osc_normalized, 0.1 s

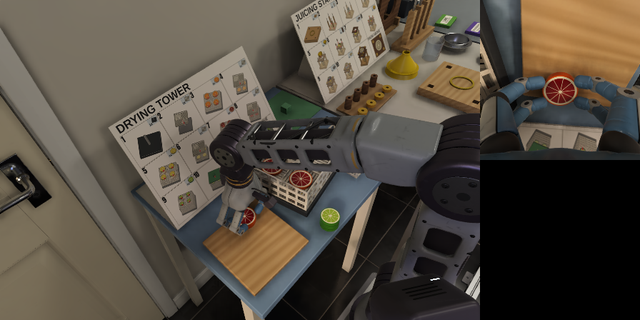R 670 95 824, 0 0 -100, -15 99 0, 40, tips 18 -28 131, 18 28 131, -18 29 131, -18 -28 131. Camera 301 393 1538, 52 -44 -73, -71 -70 -9

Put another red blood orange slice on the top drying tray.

[0.001, -0.009, 0.065, 0.000, 0.000, 0.000, 0.62, 0.000, 0.000, 0.000, 0.000, -0.013, -0.011, 0.000, -0.007, -0.004, 0.000, 0.007, -0.005]
